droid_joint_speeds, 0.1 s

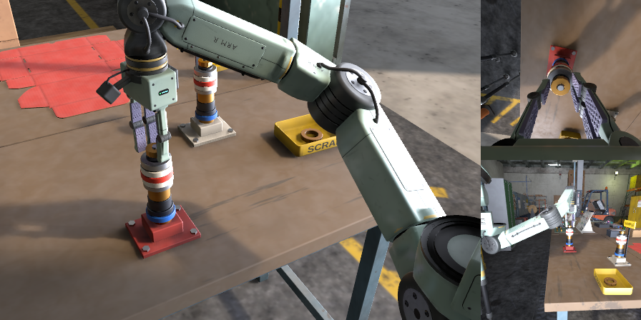R joints 38 112 -68 77 -71 115 -30, 745 38 208, 0 0 -100, 98 -21 0, 39. Torso joints 564. Camera 214 524 687, 47 -66 -58, -80 -60 2

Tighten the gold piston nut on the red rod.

[0.00, 0.00, -0.01, 0.00, 0.00, 0.00, -2.17, 0.68, 0.003]
